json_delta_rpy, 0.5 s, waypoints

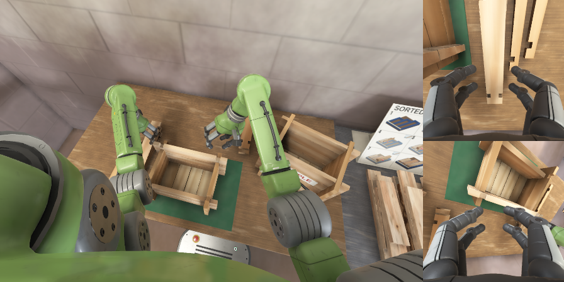R 433 72 229, -13 32 -94, -37 87 34, 34, tips 18 -25 147, 18 25 146, -18 25 146, -18 -25 147. L 458 401 98, 0 0 -100, 2 100 0, 61, tips 18 38 146, 18 -38 146, -18 -38 146, -18 38 147. Base. Head 13 60. Camera 98 16 828, 48 11 -87, 22 -97 0

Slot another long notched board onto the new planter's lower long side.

{"right": {"position": {"x": 0.2, "y": 0.1, "z": -0.1}, "rotation": {"roll": 0.0, "pitch": 0.0, "yaw": 0.1}, "grip": 0.28, "thumb": {"thumb_x": 0.0, "thumb_y": -0.1, "thumb_z": 0.0}, "index": {"index_x": 0.0, "index_y": 0.9, "index_z": 0.3}, "middle": {"middle_x": 0.0, "middle_y": 0.1, "middle_z": -0.1}, "ring": {"ring_x": 0.0, "ring_y": -0.8, "ring_z": 0.4}}, "left": {"position": {"x": 0.0, "y": 2.0, "z": -52.8}, "rotation": {"roll": -0.1, "pitch": 0.2, "yaw": 2.9}, "thumb": {"thumb_x": 0.0, "thumb_y": 0.1, "thumb_z": 0.0}, "index": {"index_x": 0.0, "index_y": -0.2, "index_z": 0.0}, "middle": {"middle_x": 0.0, "middle_y": -0.2, "middle_z": 0.0}, "ring": {"ring_x": 0.0, "ring_y": -0.3, "ring_z": 0.0}}, "base": {"forward": 0.1, "left": 0.1, "turn_left": 0.0}}
